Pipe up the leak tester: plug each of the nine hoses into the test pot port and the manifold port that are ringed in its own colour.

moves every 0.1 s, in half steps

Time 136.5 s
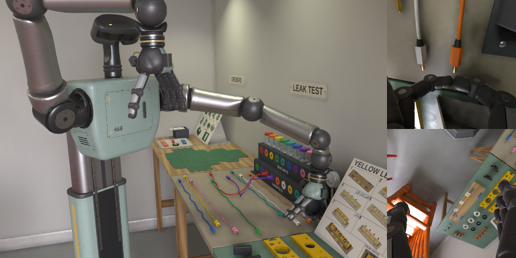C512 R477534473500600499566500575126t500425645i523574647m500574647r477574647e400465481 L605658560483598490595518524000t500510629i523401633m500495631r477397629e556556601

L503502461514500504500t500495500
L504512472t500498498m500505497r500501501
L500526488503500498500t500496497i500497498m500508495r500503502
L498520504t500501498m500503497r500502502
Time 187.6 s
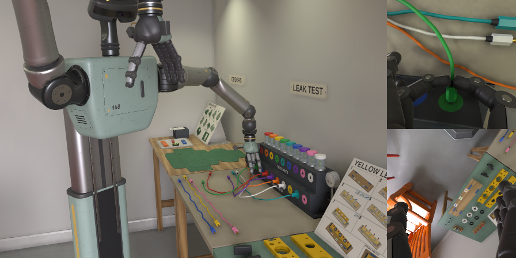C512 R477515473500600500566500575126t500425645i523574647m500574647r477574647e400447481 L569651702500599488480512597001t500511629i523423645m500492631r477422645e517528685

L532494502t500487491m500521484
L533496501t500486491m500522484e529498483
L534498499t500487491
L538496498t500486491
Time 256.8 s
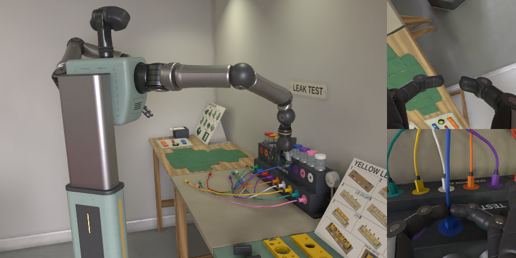C512 R595627635497599511473489596000t500487630i523581644m500505632r477581644e546524587 L412583737500600500403500525019t500520629i523397629m500482631r477398629e345484739

R511498507
R502500503
R495502503
R495502503
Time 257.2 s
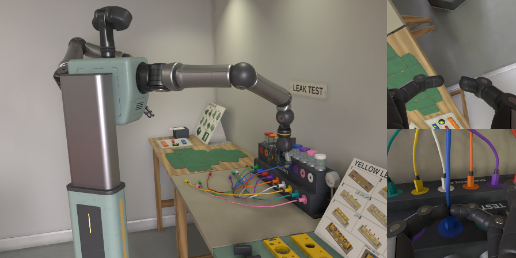C512 R595627635498599512473488595000t500487629i523578645m500505632r477578645e545523584 L414583737500600500403500525019t500520629i523397629m500482631r477398629e345484739

hold
hold
R498498501t500515490
Rt500510493i500506497m500485488r500506497
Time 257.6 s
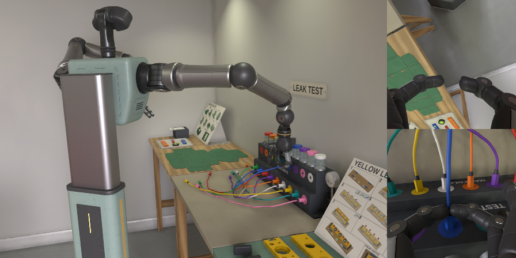C512 R595627635498599512472488595000t500487630i523578645m500505632r477578645e544523583 L414583737500600500403500525019t500520629i523397629m500482631r477398629e344484739

R497496499t500501497i500516491m500500495r500516491
R497492499t500494499i500518489m500511498r500518489
R496480500t500493500m500513499
R491462501t500493501i500511491m500512501r500511491
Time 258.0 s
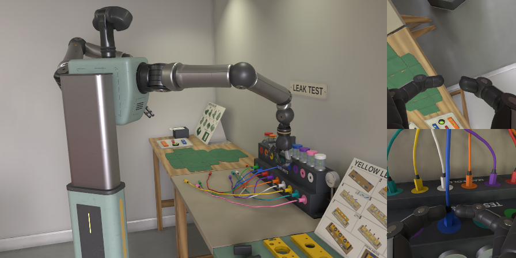C512 R595625635498599512472488595015t500483629i523596635m500515630r477596635e544522583 L414583737500600500403500525019t500520629i523397629m500482631r477398629e344484739

R472448507499498498500t500496500i500508494m500506501r500508494e490498476
R447442520500492500500t500499500m500501500
R418460542501474502500
R394484556498456501500m500499500
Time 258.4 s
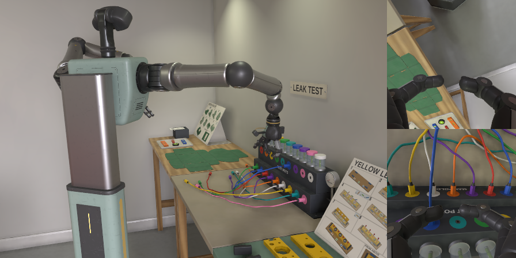C512 R581615642497599512459488590020t500480629i523603629m500518630r477603629e541521577 L414583737500600500403500525019t500520629i523397629m500482631r477398629e344484739

R384496566498446501500
R384502566501444502500
R382512567501442502500e519510533
R383522565499442503500e526518552
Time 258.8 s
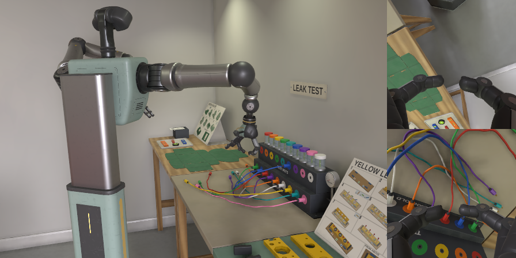C512 R555617656493599509425489565019t500481629i523603629m500517630r477603629e543522581 L414583737500600500403500525019t500520629i523397629m500482631r477398629e344484739

R386532563499442503500
R386542563501440502500
R390552558499442503500
R393560559499442503500
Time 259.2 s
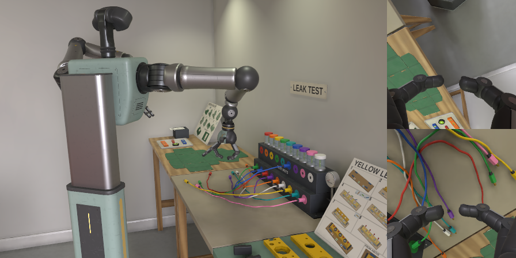C512 R531628670488599503404488525019t500481629i523603629m500517630r477603629e550526598 L414583737500600500403500525019t500520629i523397629m500482631r477398629e344484739

R395564555501442502500
R399564553501446502500e509544618
R413556545500460500500e501538611
R426548539500474500500
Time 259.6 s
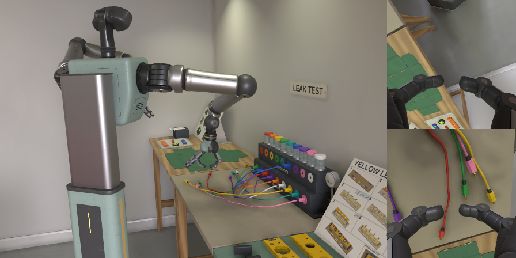C512 R511641681488599499401488490019t500481629i523603629m500517630r477603629e552535623 L414583737500600500403500525019t500520629i523397629m500482631r477398629e344484739

R445534528500488500500
R464522517
R483510507
R493502500
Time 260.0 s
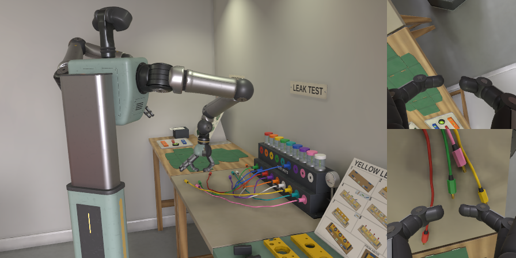C512 R504646685488599498402488487019t500481629i523603629m500517630r477603629e551540633 L414583737500600500403500525019t500520629i523397629m500482631r477398629e344484739

hold
hold
R497508502502496499500
R491518505501492497500
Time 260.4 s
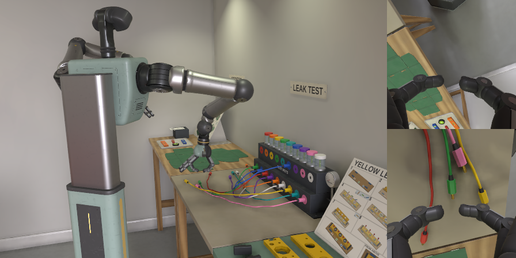C512 R504647685488599498402488485019t500481629i523603629m500517630r477603629e551541633 L414583737500600500403500525019t500520629i523397629m500482631r477398629e344484739

R488530507501490495500
R485538509502486492500
R483540507502484492500
R485538509503486494500
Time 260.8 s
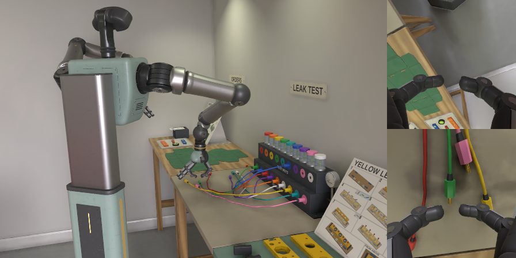C512 R501656687494600499403493475019t500481629i523603629m500517630r477603629e548546640 L414583737500600500403500525019t500520629i523397629m500482631r477398629e344484739

R489534504502492496500
R497522499t500502500m500499500
R499512498t500505500m500495500
R499506498
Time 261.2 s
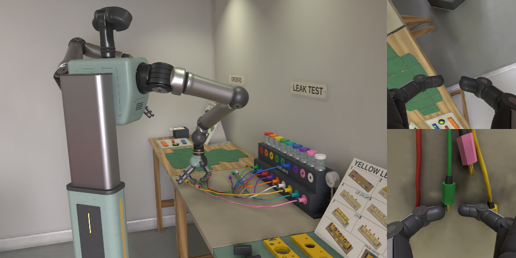C512 R500661688495600499404494473015t500483629i523603629m500515630r477603629e547549642 L414583737500600500403500525019t500520629i523397629m500482631r477398629e344484739

R499502498t500504500m500495500
Rt500503500m500495500
Rt500503500m500495500
R497496499t500503500m500495500
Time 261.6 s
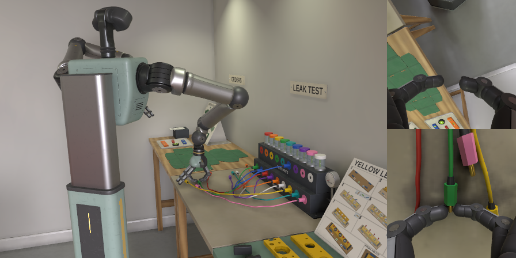C512 R500661688495600499404495473005t500487629i523603629m500509630r477603629e547549642 L414583737500600500403500525019t500520629i523397629m500482631r477398629e344484739

R498484501t500504500m500495500
R499468503499502503500t500504500m500495500
R496464516497506506500t500502498m500496497
R492470533496510509500t500506495i500497503m500489492r500497503
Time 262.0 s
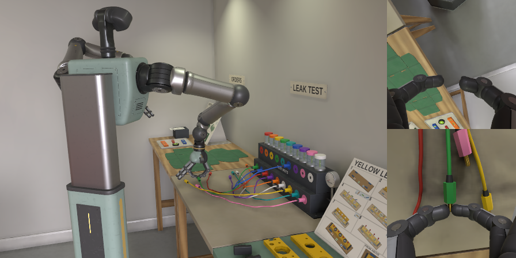C512 R500655690491600498403491476001t500488629i523603629m500507631r477603629e547547642 L414583737500600500403500525019t500520629i523397629m500482631r477398629e344484739

R490482546497512511500t500511491i500494505m500482485r500494505
R490494550498512513500t500512492i500492506m500481486r500492506
R491510545498508508500t500512492i500494505m500481487r500494505e486506536
R492522537499506505500t500512493i500494505r500494505
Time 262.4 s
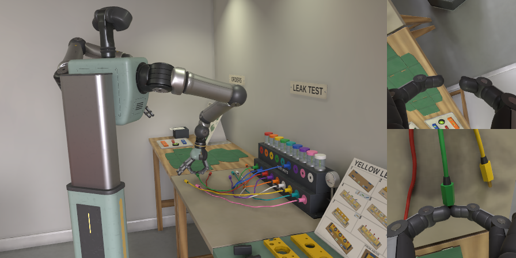C512 R498655701484599497403483483000t500490628i523595635m500505629r477595635e545547648 L414583737500600500403500525019t500520629i523397629m500482631r477398629e344484739

R494528522i500493505r500493505
R498530504t500509495i500496503m500486490r500496503
R499518498t500503498i500501499m500495497r500501499
Rt500499500i500505496m500500499r500505496
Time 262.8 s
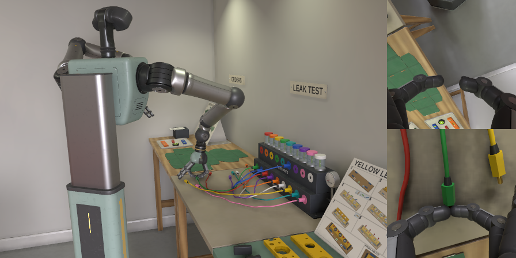C512 R497660703483598497403482484000t500490628i523592638m500506630r477592638e543550651 L414583737500600500403500525019t500520629i523397629m500482631r477398629e344484739

Rm500501500
Rt500499500
Rt500498500m500501500
Rt500496500m500503500
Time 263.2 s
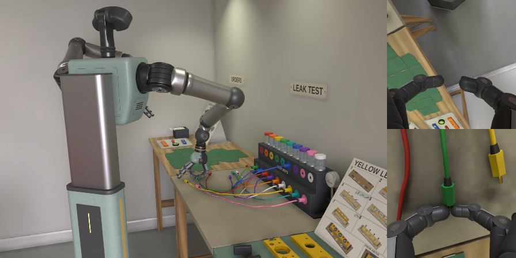C512 R497661703483598498403482484001t500488628i523595635m500507630r477595635e543550651 L414583737500600500403500525019t500520629i523397629m500482631r477398629e344484739

Rt500491501i500503498m500510500r500503498
Rt500491500i500505496m500511500r500505496
Rt500494501i500505496m500508501r500505496
Rt500496501i500504496r500504496
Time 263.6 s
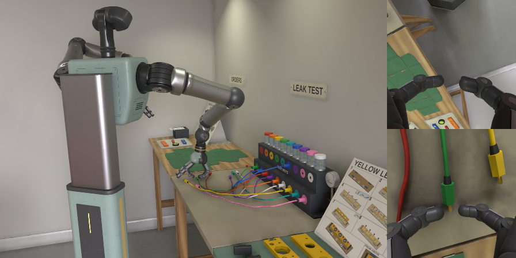C512 R497660703483598498403483484019t500481628i523600632m500517630r477600632e543550651 L414583737500600500403500525019t500520629i523397629m500482631r477398629e344484739

hold
Ri500502498r500502498
R499498498t500498501
R499494498
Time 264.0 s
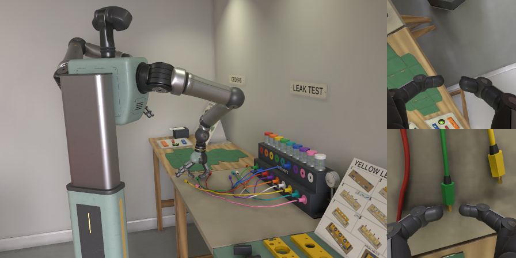C512 R497660703483598498403483484020t500479628i523602629m500517631r477602629e543550651 L414583737500600500403500525019t500520629i523397629m500482631r477398629e344484739

R500484496t500498501
R499472494t500500501
R500462493t500502500
R499458491
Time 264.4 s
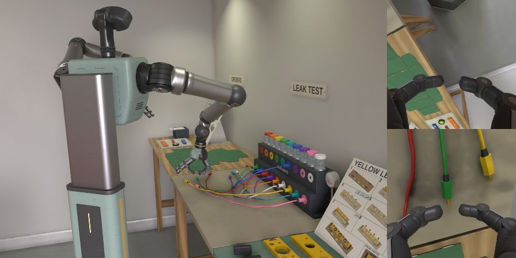C512 R498654702483598498403483484020t500479629i523602629m500517631r477602629e545548649 L414583737500600500403500525019t500520629i523397629m500482631r477398629e344484739

R499474494
R499492498
hold
R497498499
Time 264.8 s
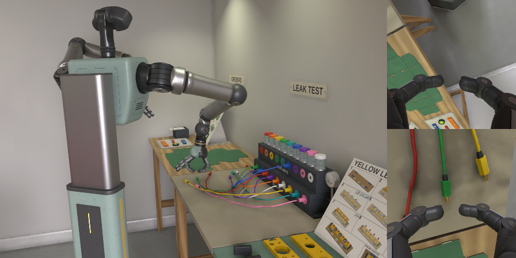C512 R498652701483598498403483484019t500480629i523602629m500517631r477602629e546546648 L414583737500600500403500525019t500520629i523397629m500482631r477398629e344484739

R498498497
R499506487501500495500
R499516475501502490500
R498524462503502485500
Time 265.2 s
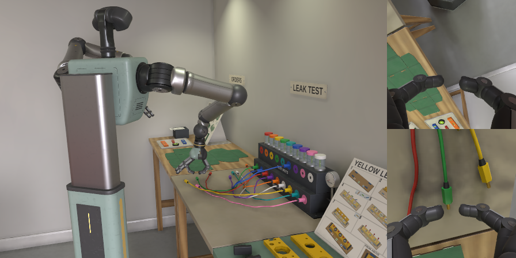C512 R498654698488599498402488485019t500480629i523602629m500517631r477602629e546547647 L414583737500600500403500525019t500520629i523397629m500482631r477398629e344484739

R498532453503502482500
R498528469502502487500
R500522488t500501500m500498500
R499514498t500505500m500495500
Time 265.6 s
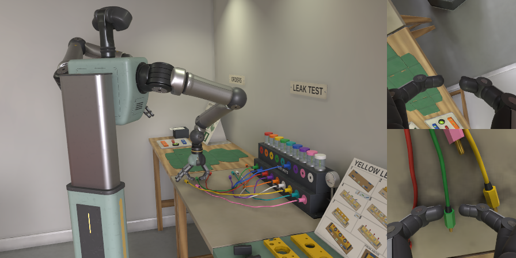C512 R498661693495600500401495486018t500481629i523602629m500517631r477602629e545550646 L414583737500600500403500525019t500520629i523397629m500482631r477398629e344484739

R499508498
Rm500495500
R499502498t500503500m500495500
Rt500500499m500496498
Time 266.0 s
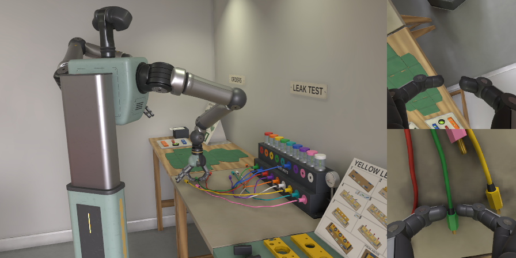C512 R499661693495600500401495486010t500485629i523602629m500512631r477602629e545551646 L414583737500600500403500525019t500520629i523397629m500482631r477398629e344484739

R499504498t500505497i500496504m500489493r500496504
Rt500510494i500494505m500482488r500494505
R500502500t500512493i500494505m500481487r500494505
R499492498t500511494i500494505m500484490r500494505e501492506
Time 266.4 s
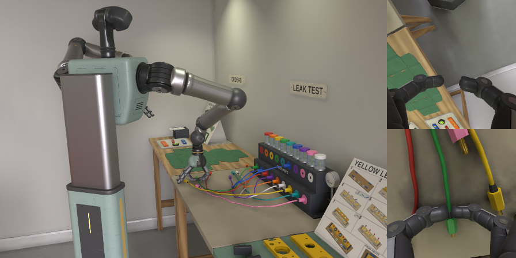C512 R499662693495600499401495486002t500487626i523597634m500507627r477597634e545551646 L414583737500600500403500525019t500520629i523397629m500482631r477398629e344484739

R499482498t500511495i500494505m500484490r500494505
R497468499i500493505m500483490r500493505
R497460499t500512494i500494504r500494504
R499454498m500482489
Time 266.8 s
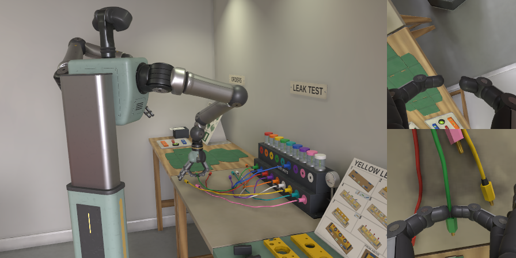C512 R499655693495600500401495486001t500488627i523590639m500507629r477590639e546548646 L414583737500600500403500525019t500520629i523397629m500482631r477398629e344484739

R500452500t500512493i500495503m500481488r500495503
R498456501t500512493i500495503r500495503
R497466499
R499482498t500513492i500496502m500481487r500496502
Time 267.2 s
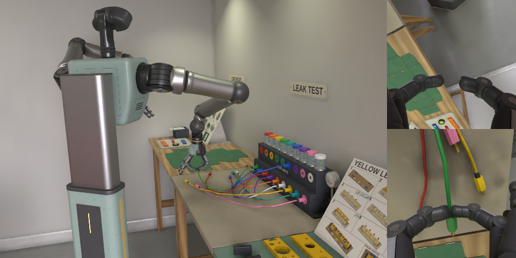C512 R499647693495600500401495486001t500488628i523585642m500507629r477585642e548544644 L414583737500600500403500525019t500520629i523397629m500482631r477398629e344484739

R499492498
hold
Ri500497501r500497501
hold
Ri500497501r500497501
Ri500497501r500497501
R499500498
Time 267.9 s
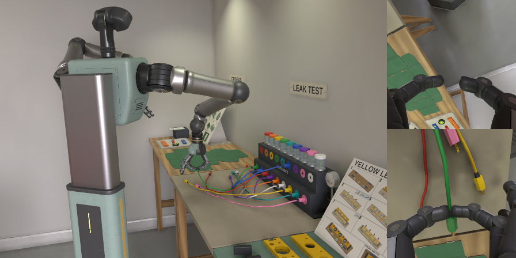C512 R499646693495600500401495486001t500488628i523579645m500507629r477579645e548543644 L414583737500600500403500525019t500520629i523397629m500482631r477398629e344484739

hold
hold
hold
R501482495500504500500
R507464489500508500500
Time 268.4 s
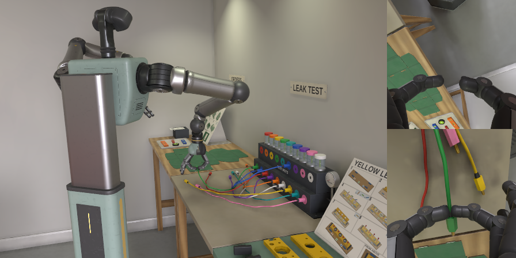C512 R499645692495600499401495487001t500488628i523578645m500507629r477578645e548543643 L414583737500600500403500525019t500520629i523397629m500482631r477398629e344484739

R518444483501520502500
R530428473501532502500
R547416461499544503500
R559418451499552503500
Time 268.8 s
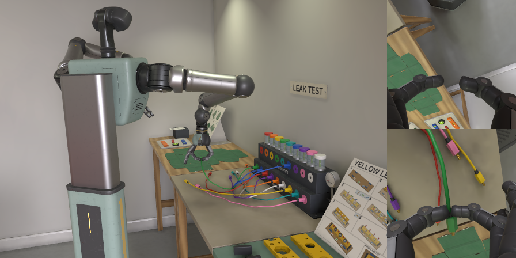C512 R506630687494600501401494510001t500488628i523578645m500507629r477578645e552535630 L414583737500600500403500525019t500520629i523397629m500482631r477398629e344484739

R573428443501554502500
R586440437501556502500
R592456436501556502500
R599468435501556502500
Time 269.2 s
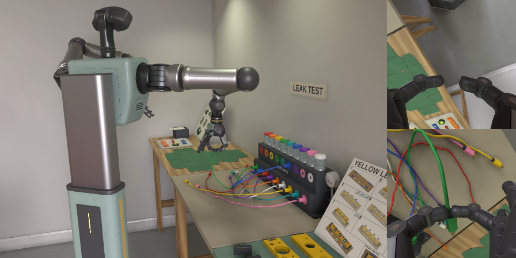C512 R525617673493600505414491550000t500488628i523578645m500507629r477578645e551526602 L414583737500600500403500525019t500520629i523397629m500482631r477398629e344484739

R603478442501556502500
R607484449501556502500
R610490458500554500500e480494451 Le501500502
R613496468502554499500e488502472
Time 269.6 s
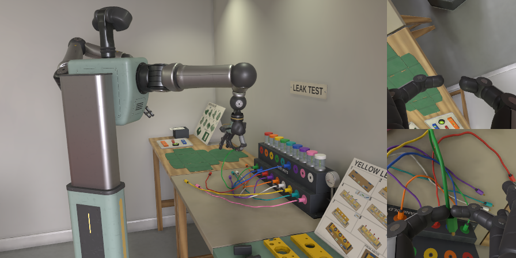C512 R549614662494599509443489581001t500488628i523578645m500507629r477578645e545523585 L414583737500600500403500525019t500520629i523397629m500482631r477398629e344484739

R618508479502552499500
R613520487502544499500
R588538495501526497500
R562554498501510497500
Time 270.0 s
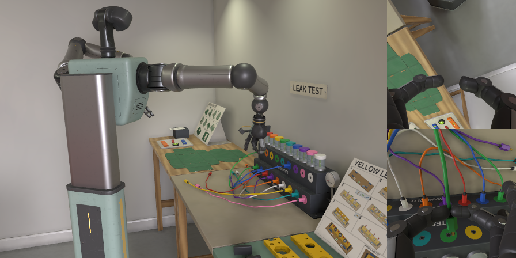C512 R574619659497599512471488595001t500488628i523578645m500507629r477578645e546523587 L414583737500600500403500525019t500520629i523397629m500482631r477398629e344484739

R536550502
R517538501
R503518501
hold
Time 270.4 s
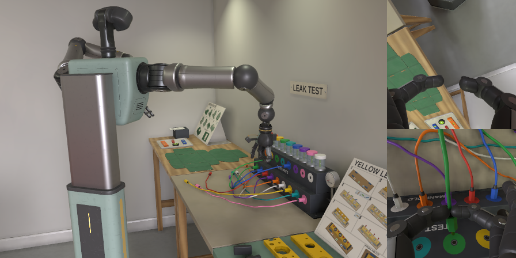C512 R579628660498599512472488595001t500488628i523578645m500507629r477578645e548525592 L414583737500600500403500525019t500520629i523397629m500482631r477398629e344484739

hold
hold
hold
hold
R498496501
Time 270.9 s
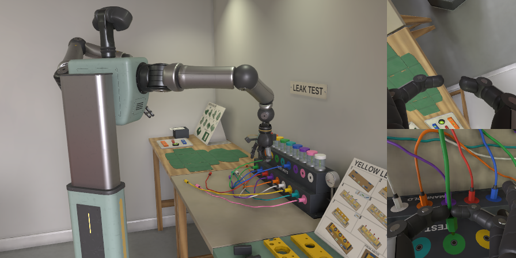C512 R579628660498599512472488595000t500488628i523578645m500507629r477578645e548525592 L414583737500600500403500525019t500520629i523397629m500482631r477398629e344484739

hold
hold
hold
R508498502
R519498505
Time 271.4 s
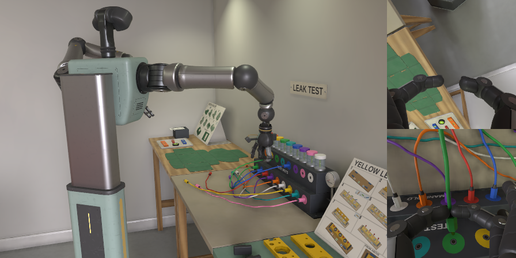C512 R580627660498599512472488595000t500488628i523578645m500507629r477578645e548525592 L414583737500600500403500525019t500520629i523397629m500482631r477398629e344484739

R519498505
R515498503
R510500501
R507502500
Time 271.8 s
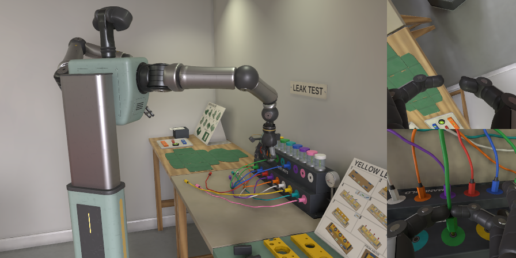C512 R584628661498599512472488595000t500488628i523578645m500507629r477578645e549526595 L414583737500600500403500525019t500520629i523397629m500482631r477398629e344484739

R505500504
R505498504
R507496508501500497500
R511496510
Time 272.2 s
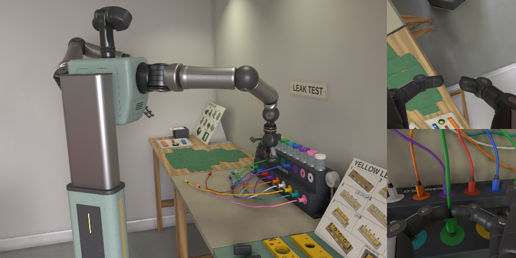C512 R585628662498599512472488595001t500488628i523578645m500507629r477578645e549526596 L413583737500600500403500525019t500520629i523397629m500482631r477398629e344484739

R518494510
R523492512
R525492511
R529492510501500497500
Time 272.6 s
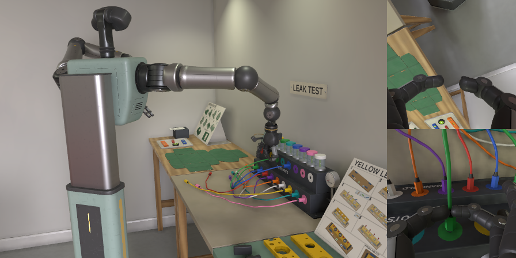C512 R587627663498599512472488595001t500488628i523578645m500507629r477578645e550526599 L413583737500600500403500525019t500520629i523397629m500482631r477398629e345484739

R533494513
R534498515
R533494517
R536490521
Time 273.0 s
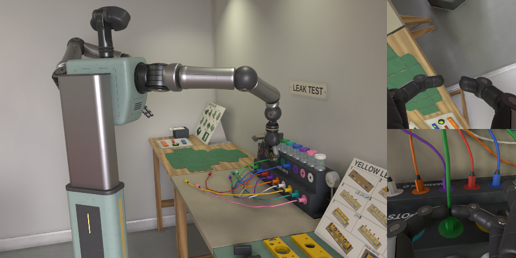C512 R588627663498599510472489595001t500488628i523578645m500506630r477578645e550527601 L412583737500600500403500525019t500520629i523397629m500482631r477398629e345484739

R537488520
R536488518t500514491m500480485
R524492514
R510496508
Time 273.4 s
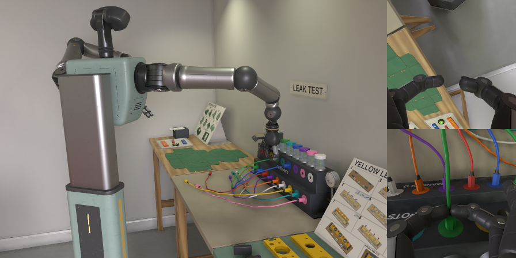C512 R588627663498599511472489595001t500488629i523578645m500506630r477578645e550527600 L413583737500600500403500525019t500520629i523397629m500482631r477398629e345484739

R500500504
R495500503
R495500503
hold
